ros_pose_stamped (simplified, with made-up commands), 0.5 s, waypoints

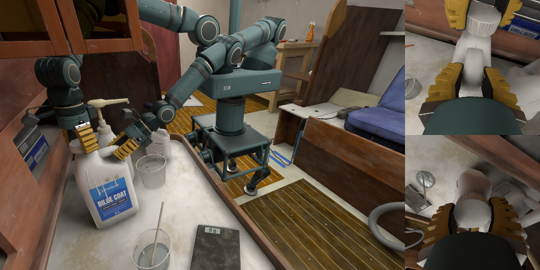R 336 -676 310, 4 -3 -100, -80 -60 -1, 54. L 319 -597 258, 18 -87 -47, -98 -21 0, 31. Camera 881 -535 592, -80 34 -49, 39 92 0
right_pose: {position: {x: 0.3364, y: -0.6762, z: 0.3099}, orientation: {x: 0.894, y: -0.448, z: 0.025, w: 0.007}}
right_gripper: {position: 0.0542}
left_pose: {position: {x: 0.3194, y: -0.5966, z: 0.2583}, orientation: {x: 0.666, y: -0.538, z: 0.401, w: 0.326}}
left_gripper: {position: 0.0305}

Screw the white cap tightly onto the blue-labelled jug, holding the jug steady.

right_pose: {position: {x: 0.3365, y: -0.6762, z: 0.3073}, orientation: {x: 0.894, y: -0.447, z: 0.000, w: -0.001}}
right_gripper: {position: 0.0442}
left_pose: {position: {x: 0.3196, y: -0.5962, z: 0.2577}, orientation: {x: 0.665, y: -0.539, z: 0.401, w: 0.325}}
left_gripper: {position: 0.0042}
